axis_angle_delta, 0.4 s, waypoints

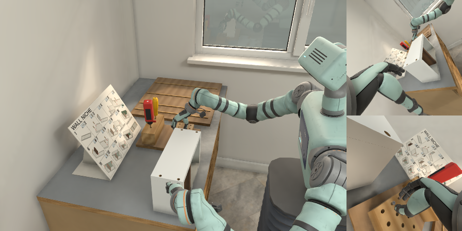R 600 -247 106, 0 0 -100, 94 33 0, 20, tips 13 23 104, 20 56 105, 5 55 105. L 480 315 234, 15 -21 -97, -55 79 -26, 81, tips 12 10 103, 20 -89 104, 5 -90 106. Base. Camera 330 887 912, 22 -82 -52, -97 -25 -2

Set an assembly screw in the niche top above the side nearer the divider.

right position: 0.1 0.1 -2.8; thumb: 0.0 0.1 0.0; index: 0.0 -0.1 0.0; middle: 0.0 0.0 0.0
left position: 0.0 0.0 0.0; rotation: 0.02 1.00 0.05 0.1; thumb: 0.0 0.0 0.0; index: 0.0 0.0 0.0; middle: 0.0 0.1 0.0
base: 0.0 0.0 0.0
